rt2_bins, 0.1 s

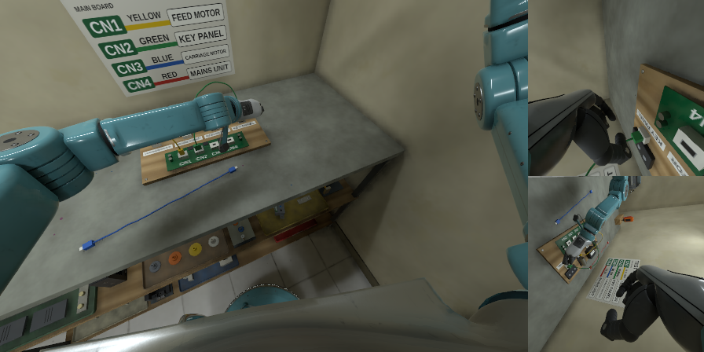R 658 -218 1172, 71 0 -71, 0 100 0, 16, tips 17 25 107, 17 68 108, 7 44 74. L 687 -21 877, 76 18 -63, -25 97 -3, 15, tips 17 -25 107, 17 -69 108, 7 -43 73. Base. Camera 181 -11 1251, 56 -8 -83, -15 -99 0

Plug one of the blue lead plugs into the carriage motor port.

0 128 128 128 128 128 128 213 128 128 128 128 128 128 128 128 128 119 128 134 126 134 135 214 128 128 128 128 128 128 128 128 128 128 128 128
